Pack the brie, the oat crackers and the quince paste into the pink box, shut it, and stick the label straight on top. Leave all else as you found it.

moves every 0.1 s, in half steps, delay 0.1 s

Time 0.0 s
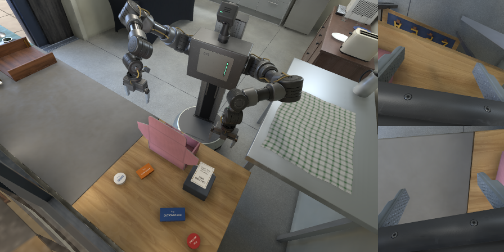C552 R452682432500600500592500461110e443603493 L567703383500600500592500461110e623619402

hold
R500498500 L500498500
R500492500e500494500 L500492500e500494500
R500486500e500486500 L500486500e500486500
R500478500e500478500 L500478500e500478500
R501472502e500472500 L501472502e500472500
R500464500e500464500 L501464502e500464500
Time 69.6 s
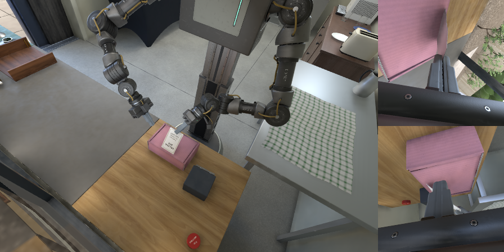C552 R479690390552579467553501585000e418608463 L507686381434563459465426443000e615639384

R563520418 L516540523e504508518
R562520425 L512542521e501508515
R560520435 L508544516
R557524452 L508542512
R552524466 L506536508
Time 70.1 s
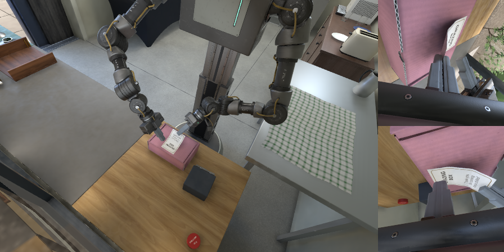C552 R494695373552579467553500585000e433613446 L510697386433563459464426443000e615641389

R546528480 L502522504
R537528484
R521528492
R508526498 L500500500500500500515
R500516500
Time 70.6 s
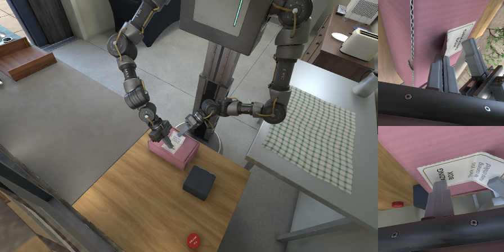C552 R502702369552579467553501585000e441617441 L510699386434563459464426444000e615642390

hold
hold
hold
hold
L508494512
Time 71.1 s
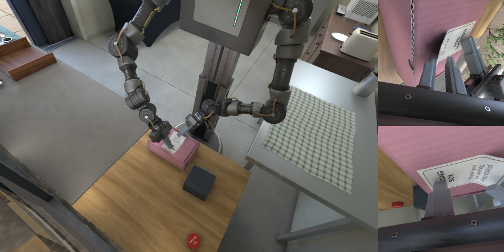C552 R502702369552578467553501585000e441617441 L510699386433563459464425444015e615642390

L517490525
L527484533
L535480532
L553476508
R499506503 L570472484e565474477
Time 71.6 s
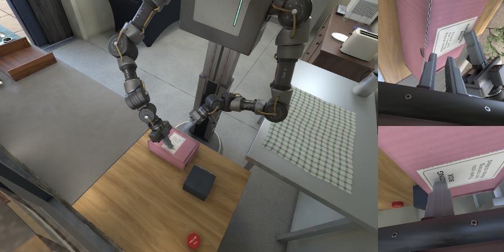C552 R502702369552578467553501585000e441617441 L518695393433563459464426444015e621642393

R499498503 L586468462e581458461
R504488507e487490500 L595466454501500502540e590446456
R512484521 L598468450500500500540e594436456
R523488538 L599470447500500500540e593428457
R523502542 L592476451500500500539e582426462
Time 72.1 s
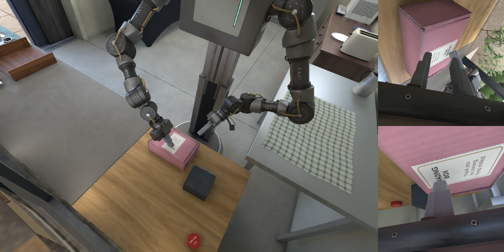C552 R504700373552579467553501585000e439617443 L541687382433563460464426443045e643628383

R518510533 L581482452
R511516517 L561488461
R504522509 L542494473
L520496486
R499508503 L506498495
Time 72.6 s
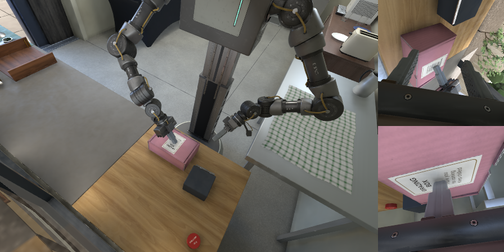C552 R507702377552578467553501585000e439619446 L555684373433563460464426443069e655616378

R500498504
R502488508
R512486521
R521490534
R526502541
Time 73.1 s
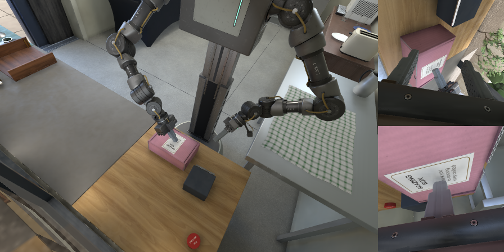C552 R509700381552579467553501585000e437620449 L555684373433563460464426443069e655616378

R521508534
R512516521
R504520507
hold
R500510500
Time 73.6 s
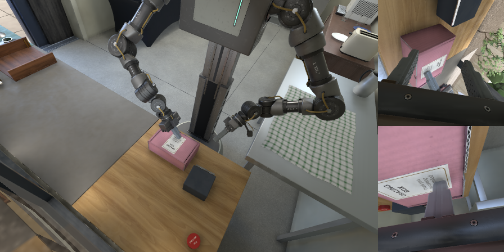C552 R512702385552578467553501585000e438622452 L555684373433563459464426443069e655616378

hold
hold
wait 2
L499500498
L498500496
hold
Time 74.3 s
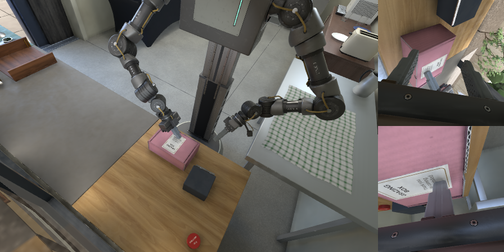C552 R512702385552578467553501585000e438622452 L555684373433563460464426443069e655616378

hold
hold
R500494500
R495478503503500501540
R478462513502500499540
R453454527500500500540 L500500500
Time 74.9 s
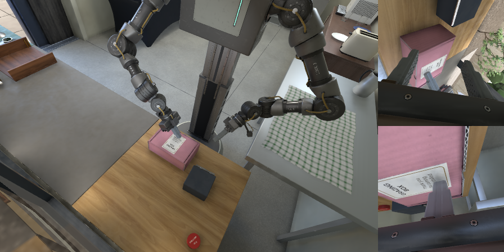C552 R511700386552579467553500585006e435621452 L555684373433563460464426443069e655616378

R429456546500500500540e432464547
R416460552500500500540e425458556
R410464557500500500528e428456566
R412466556e434456570
R418466551
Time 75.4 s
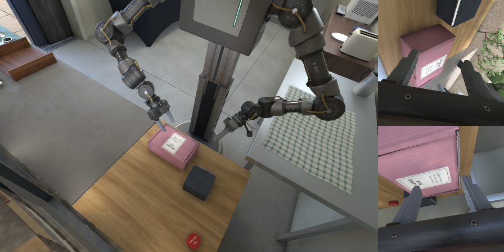C552 R493689397552579467553501585070e418611467 L555684373433563460464426443069e655616378

R427470547
R446478535
R462486523
R481494511
R493496504
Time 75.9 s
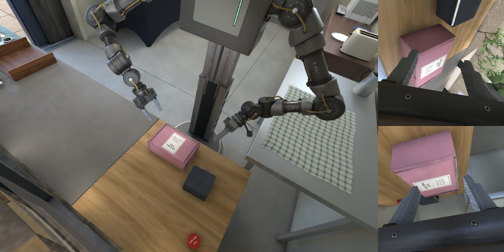C552 R478684407552579467553501585070e410604477 L555684373433563460464426443069e655616378

hold
hold
hold
hold
hold
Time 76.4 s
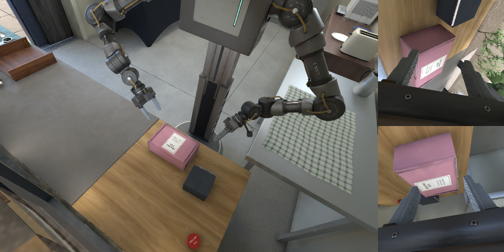C552 R478683407552579467553500585070e410604477 L555684373433563460464426443069e655616378

hold
hold
hold
hold
hold
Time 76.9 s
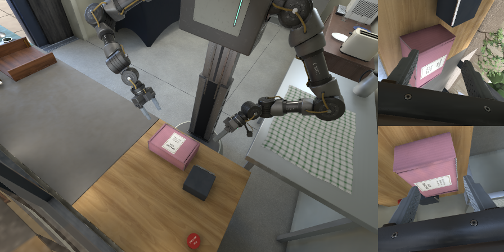C552 R478683407552579467553500585070e410604477 L555684373433563460464426443069e655616378

done
